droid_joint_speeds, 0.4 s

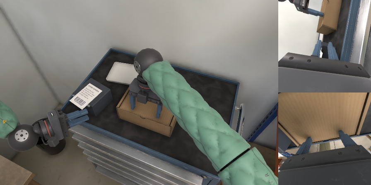R joints 63 18 -79 93 73 -99 56, 711 77 91, -17 -5 -98, 27 -96 0, 90. L joints 61 67 -119 133 -52 -63 32, 557 247 81, 93 -29 -21, -24 -6 -97, 23. Torso joints 931. Base. Camera 404 -189 705, 45 43 -78, 64 -76 -5

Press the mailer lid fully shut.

[0.00, 0.00, 0.00, -0.01, 0.00, 0.00, -0.01, 0.18, -0.10, 0.29, -0.09, -0.12, -0.73, -0.02, 0.29, 0.79, 0.001, 0.000, 0.000, 0.000]
